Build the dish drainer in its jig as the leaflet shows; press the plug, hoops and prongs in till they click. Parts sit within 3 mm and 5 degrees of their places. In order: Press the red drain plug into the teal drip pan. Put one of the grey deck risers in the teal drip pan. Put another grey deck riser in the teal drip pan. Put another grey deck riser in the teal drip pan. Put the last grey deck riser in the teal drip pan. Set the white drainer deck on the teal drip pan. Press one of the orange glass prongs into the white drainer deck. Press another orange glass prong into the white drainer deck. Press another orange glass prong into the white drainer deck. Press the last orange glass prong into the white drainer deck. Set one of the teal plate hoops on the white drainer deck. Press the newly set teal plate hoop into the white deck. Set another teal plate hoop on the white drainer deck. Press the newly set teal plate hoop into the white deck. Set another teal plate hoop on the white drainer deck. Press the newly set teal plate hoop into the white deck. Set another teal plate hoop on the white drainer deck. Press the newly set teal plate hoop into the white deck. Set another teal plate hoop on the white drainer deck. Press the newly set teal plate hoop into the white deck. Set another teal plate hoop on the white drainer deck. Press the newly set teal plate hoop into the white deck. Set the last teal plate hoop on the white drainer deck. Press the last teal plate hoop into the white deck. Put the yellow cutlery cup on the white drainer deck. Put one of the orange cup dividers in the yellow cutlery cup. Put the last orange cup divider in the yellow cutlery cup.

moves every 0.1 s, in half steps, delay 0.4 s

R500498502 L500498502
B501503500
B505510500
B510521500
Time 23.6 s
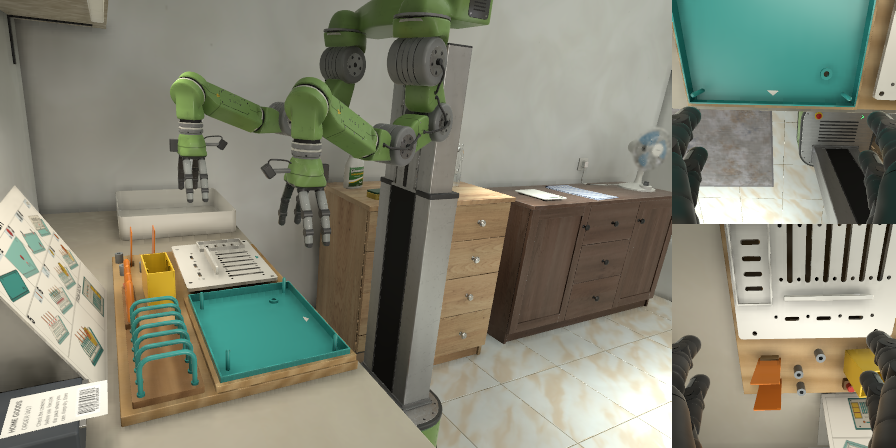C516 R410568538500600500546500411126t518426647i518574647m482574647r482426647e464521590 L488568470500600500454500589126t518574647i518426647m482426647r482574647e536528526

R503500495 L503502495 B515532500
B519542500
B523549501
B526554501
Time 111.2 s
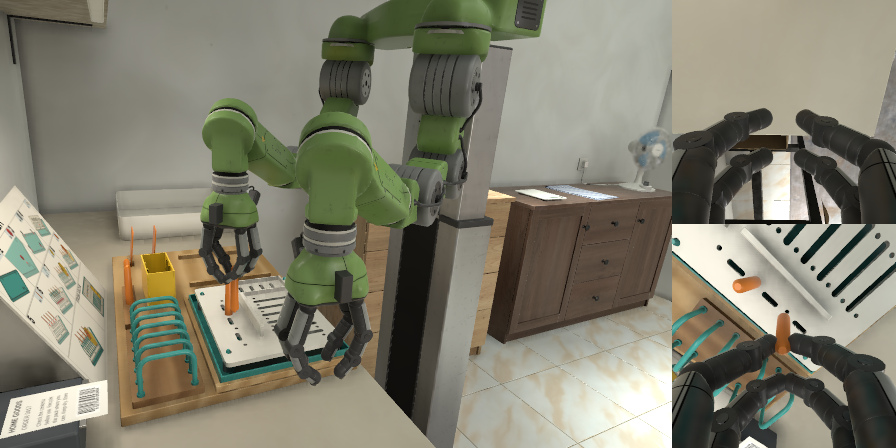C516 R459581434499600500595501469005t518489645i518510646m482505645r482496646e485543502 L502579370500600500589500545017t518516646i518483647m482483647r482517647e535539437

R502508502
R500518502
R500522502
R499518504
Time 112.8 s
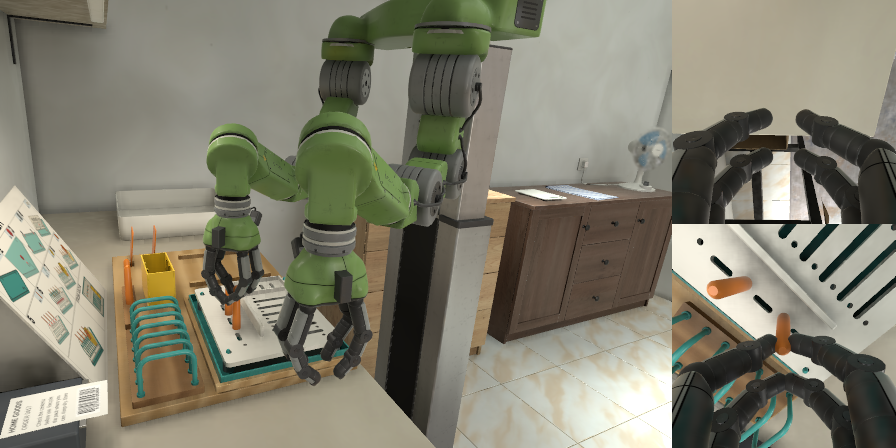C516 R460589433499600500595501469005t518489645i518510645m482505645r482496646e486548503 L502579370500600500589500545017t518516646i518483647m482483647r482517647e535539437

R501492506
R501490504
hold
hold
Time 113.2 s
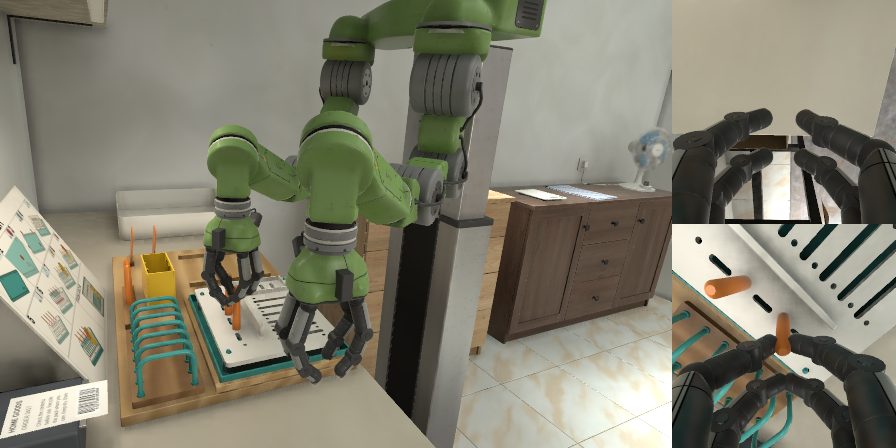C516 R460590433499600500595501469005t518489645i518510645m482505645r482496646e486548503 L502579371500600500589500545017t518516646i518483647m482483647r482517647e535539437

hold
hold
hold
hold
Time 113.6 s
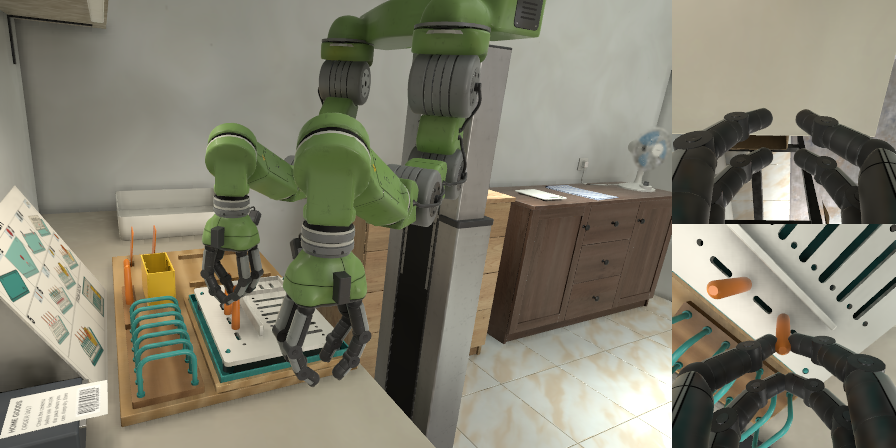C516 R460589433499600500595501469005t518489645i518510646m482505645r482496646e486548503 L502579370500600500589500545017t518516646i518483647m482483647r482517647e535539437

R501500504t500512495i500482492m500483491r500517491
R501502504t499500500i500499500m500499500r500501500
R501502504t500499500i500501500m500501500r500499500
Rt500499500i500501500m500501500r500499500
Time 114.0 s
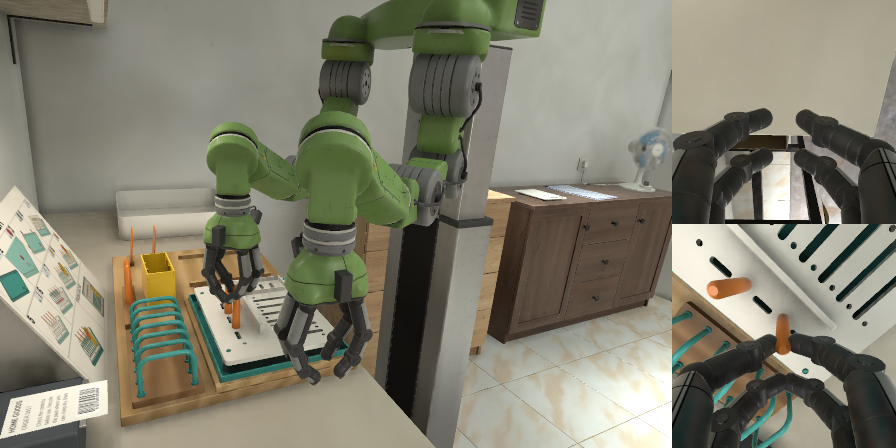C516 R460589433499600500595501469005t518489645i518510646m482505645r482496646e486548503 L502579371500600500589500545017t518516646i518483647m482483647r482517647e535539437

Rt500499499i500502499m500501499r500499499
Rt500498499i500502499m500502499r500498499
Rt500494500i500506500m500509500r500491500
R503494504m500509501r500489501
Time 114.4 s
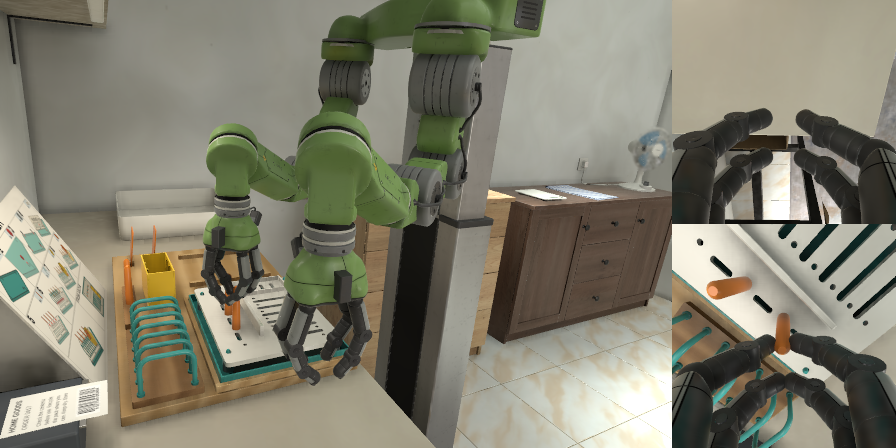C516 R460589433499600500595501469009t518487646i518512646m482507646r482494647e486548503 L502579371500600500589500545017t518516646i518483647m482483647r482517647e535539437

R503474504t501497501m500508501
R497450505t501500501
R476434513r500498500
R454434525
R430458537
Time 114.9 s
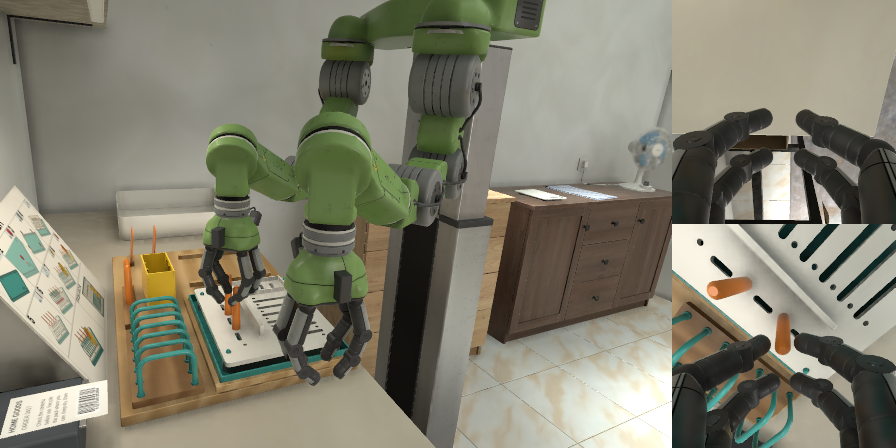C516 R460589434499600500595501469019t518481646i518517646m482514646r482487646e486548503 L502579370500600500589500545017t518516646i518483647m482483647r482517647e535539437

R415488544
R405506548
R405508548
R405508546500500500500
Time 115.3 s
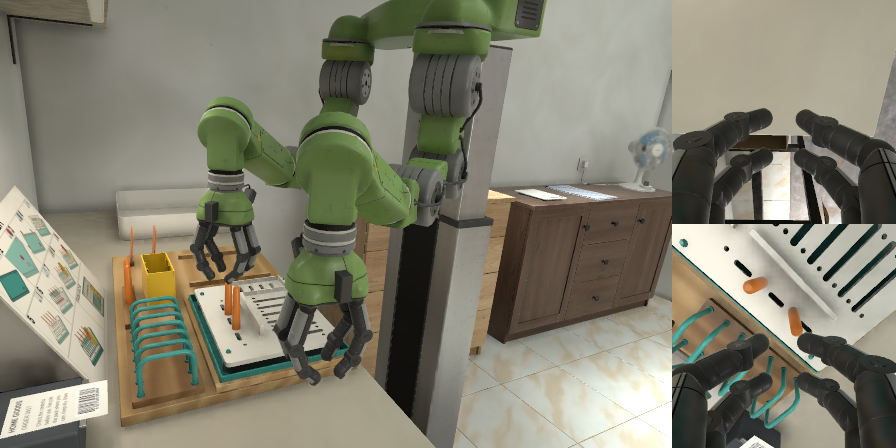C516 R455578436499600500595501469021t519481647i518519646m482518646r482482647e483541503 L502579370500600500589500545017t518516646i518483647m482483647r482517647e535539437

R407508548
R407508548
R407508548
R405508548
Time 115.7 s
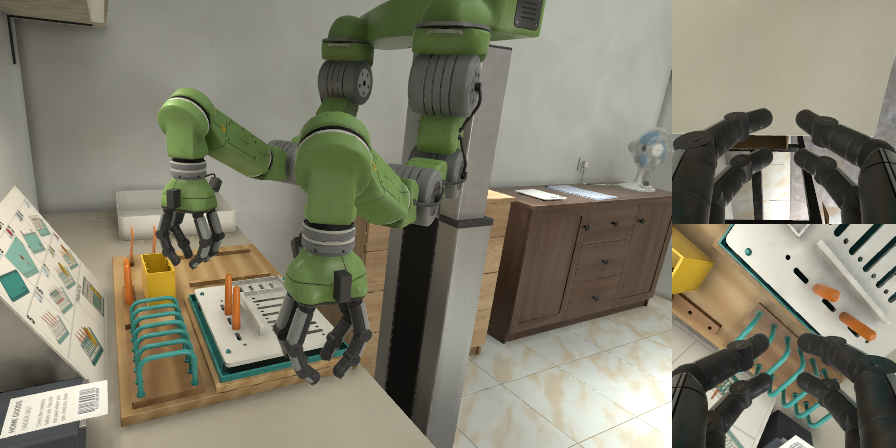C516 R434577446500600500595500469021t519481647i518519646m482518646r482482647e472540507 L502579371500600500589500545017t518516646i518483647m482483647r482517647e535539437

R407510548
R415516544
R426524538
R454534525
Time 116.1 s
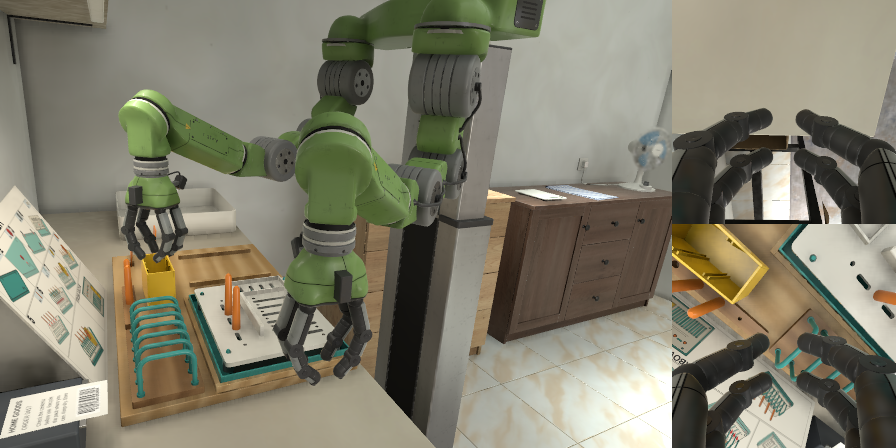C516 R414579455500600500595500469021t519481647i518519646m482518646r482482647e462538510 L502579371500600500589500545017t518516646i518483647m482483647r482517647e535539437

R482536511
R499524504
hold
hold
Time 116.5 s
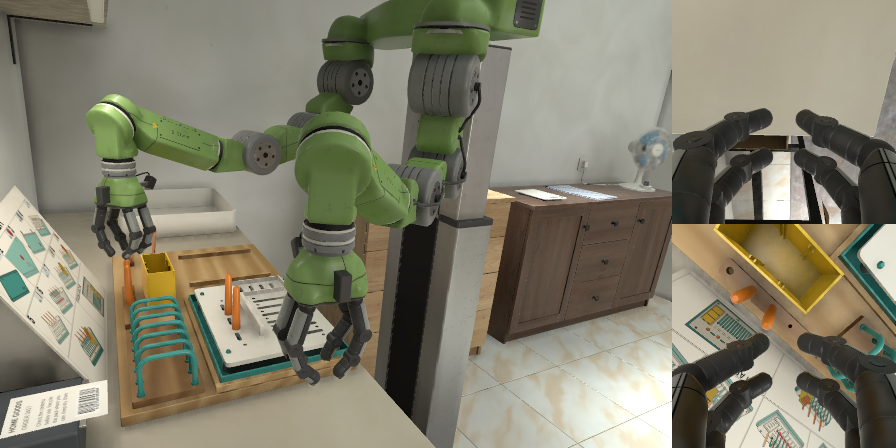C516 R398583462501600500595500469021t519481647i518519646m482518646r482482647e454536512 L502579371500600500589500545017t518516646i518483647m482483647r482517647e535539437

hold
R504514501
R504528501
R505532503
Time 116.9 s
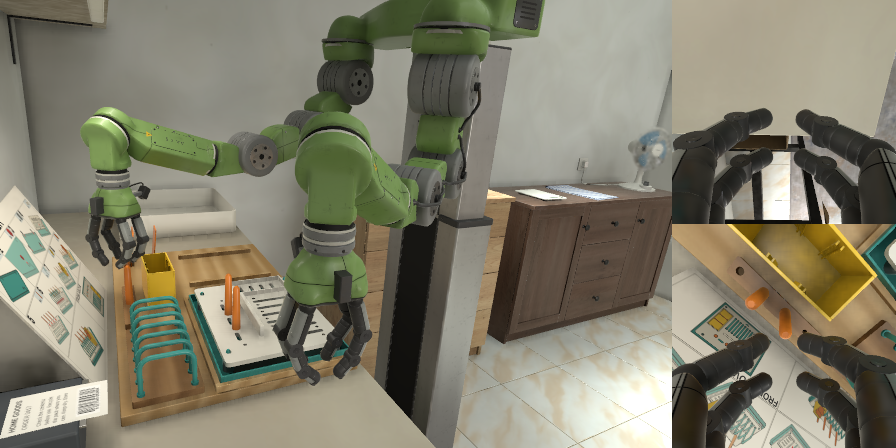C516 R395588463500600500595500469021t519481647i518519646m482518646r482482647e454537513 L502579370500600500589500545017t518516646i518483647m482483647r482517647e535539437

R503526504
R503518504
R500508502
R501502504
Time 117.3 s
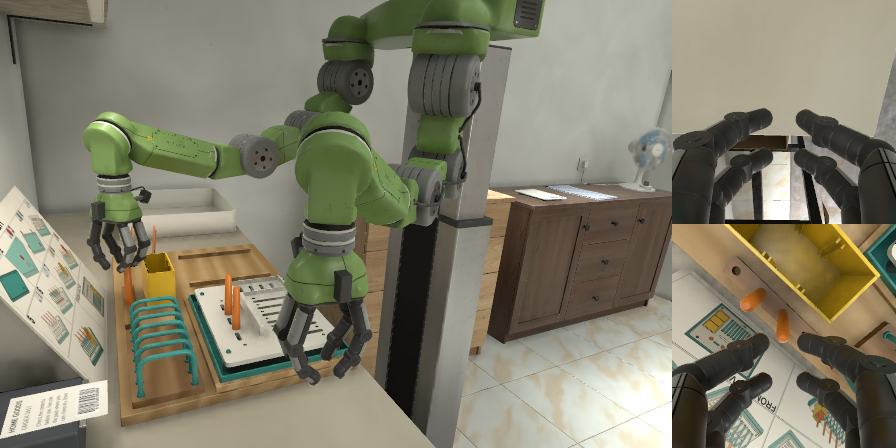C516 R396592463500600500595500469021t519481647i518519646m482518646r482482647e454539513 L502579371500600500589500545017t518516646i518483647m482483647r482517647e535539437

hold
Rt500503500i500498501m500498500r500503500
R500498502t500505500i500496501m500495500r500505500
Rt500505500i500496500r500505500
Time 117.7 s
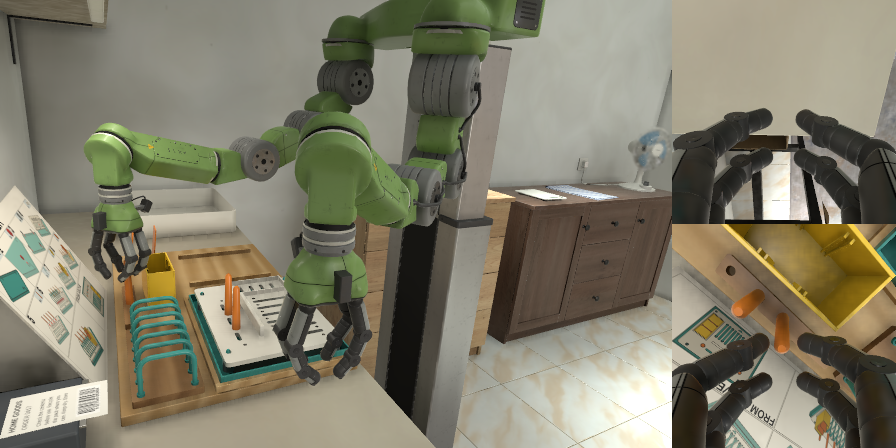C516 R396596463500600500595500469021t519481647i518519646m482518646r482482647e454540513 L502579371500600500589500545017t518516646i518483647m482483647r482517647e535539437

Rt500505500i500494500m500495500r500506500
Rt500505500i500494500m500495500r500506500
Rt500505500i500495500m500495500r500506500
Rt499500500i500500499m500495500r500506500
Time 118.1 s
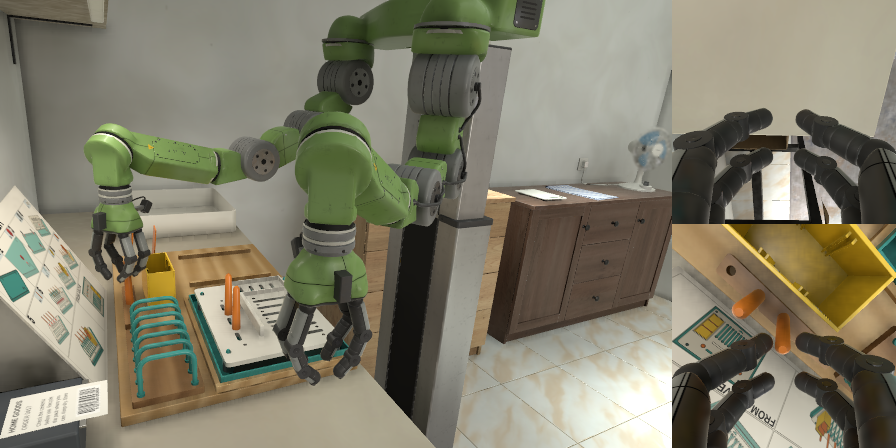C516 R396596463500600500595500469015t519485647i518516647m482515647r482485647e454540514 L502579371500600500589500545017t518516646i518483647m482483647r482517647e535539437

Rt500499499m500495500r500506500
Rm500495500
Rt500512495i500484494m500488494r500512493
Rt500521491i500472487m500476486r500524485
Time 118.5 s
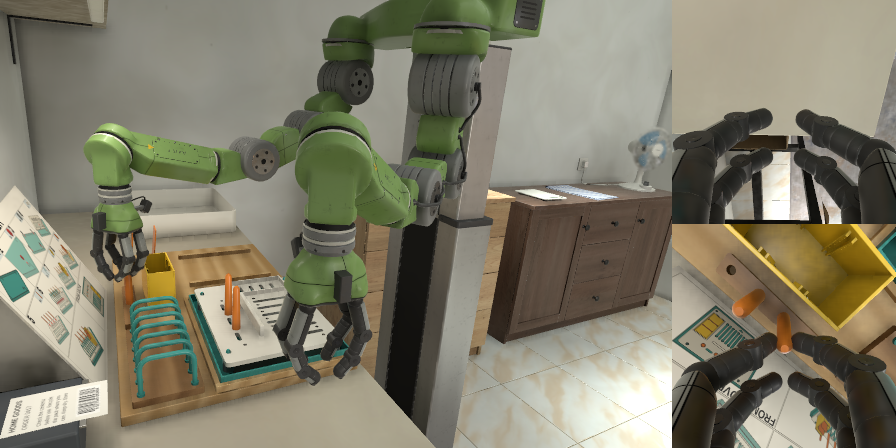C516 R396596463500600500595500469008t519489647i518513648m482510647r482491647e454540513 L502579371500600500589500545017t518516646i518483647m482483647r482517647e535539437

Rt500526486i500464479m500468477r500533476
Rm500469479r500531478
Rt500524487
Rm500470480
